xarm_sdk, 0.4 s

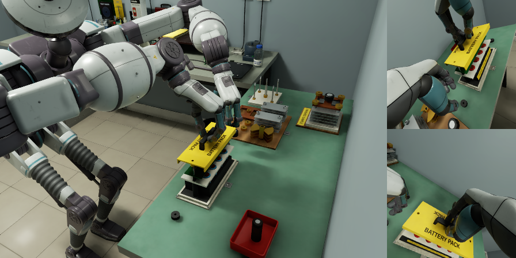R 730 -17 182, 3 -2 -100, 100 -8 3, 9, tips 22 39 153, 34 68 155, 9 70 155. L 711 170 113, 0 0 -100, -78 62 0, 30, tips 21 -32 153, 34 -83 155, 9 -84 154. Base. Camera 1040 -680 674, -40 74 -54, 89 45 -5
right.set_servo_cartesian([729.8, -17.0, 182.0, 178.1, 0.8, 85.2])
right.set_gripper_position(65)
right.move_thumb(21.9, 39.3, 153.3)
right.move_index(33.8, 68.0, 154.7)
right.move_middle(9.1, 69.7, 154.8)
left.set_servo_cartesian([711.1, 170.4, 113.1, -179.9, 0.3, -128.3])
left.set_gripper_position(216)
left.move_thumb(21.2, -32.5, 153.2)
left.move_index(33.7, -82.8, 154.6)
left.move_middle(8.7, -83.5, 154.3)
base.move(0.0, 0.0, 0.0)

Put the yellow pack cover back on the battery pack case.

right.set_servo_cartesian([732.1, -16.8, 177.9, 178.1, 1.1, 85.2])
right.set_gripper_position(0)
right.move_thumb(25.8, 52.6, 149.4)
right.move_index(31.4, 58.1, 150.7)
right.move_middle(9.0, 64.8, 152.5)
left.set_servo_cartesian([711.1, 170.5, 113.2, -179.9, 0.3, -128.3])
left.set_gripper_position(225)
left.move_thumb(21.2, -32.0, 153.2)
left.move_index(33.8, -84.5, 154.8)
left.move_middle(8.8, -83.8, 154.3)
base.move(-0.1, 0.0, 0.0)
